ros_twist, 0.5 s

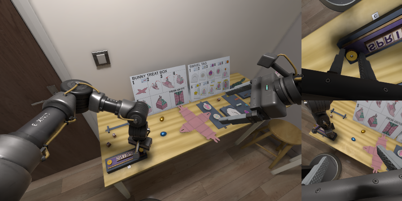R 408 -214 445, 36 50 -79, 90 -42 15, 110. L 413 79 62, 0 0 -100, 27 96 0, 31. Base. Camera 132 6 723, 71 5 -70, 7 -100 0

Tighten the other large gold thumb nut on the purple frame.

right_twist: {linear: {x: 0.000, y: 0.000, z: 0.000}, angular: {x: 0.00, y: 0.00, z: 0.00}}
right_gripper: {position: 0.110}
left_twist: {linear: {x: 0.001, y: 0.001, z: 0.000}, angular: {x: 0.00, y: 0.00, z: 0.00}}
left_gripper: {position: 0.010}
cmd_vel: {linear: {x: 0.000, y: 0.000}, angular: {z: 0.000}}
